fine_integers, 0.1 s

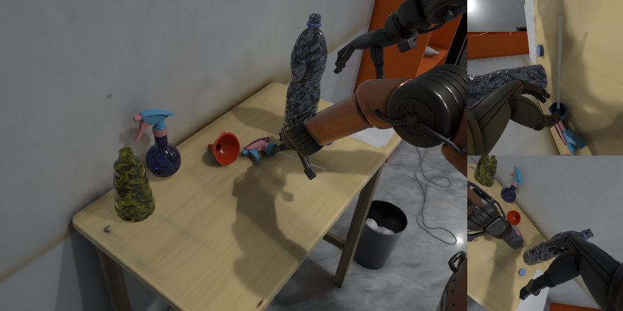R 527 -131 991, 0 0 -100, 100 0 0, 81, tips 13 -10 103, 18 89 104, 3 90 105, -11 90 102. L 667 -69 768, 66 2 -75, -3 100 0, 33, tips 13 -20 104, 19 -65 105, 5 -65 104, -8 -34 54. Camera 249 670 1421, 47 -62 -63, -78 -62 3
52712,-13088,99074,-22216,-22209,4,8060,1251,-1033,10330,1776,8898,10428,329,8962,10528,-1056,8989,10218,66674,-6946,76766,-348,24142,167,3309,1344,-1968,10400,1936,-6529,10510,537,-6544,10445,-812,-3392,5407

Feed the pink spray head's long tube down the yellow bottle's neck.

52713,-13086,99077,-22217,-22210,1,8060,1251,-1032,10330,1776,8896,10428,329,8961,10529,-1056,8988,10219,67807,-6850,75533,-367,24130,166,4817,1233,-892,10432,1951,-6987,10549,537,-6982,10544,-836,-3392,5527
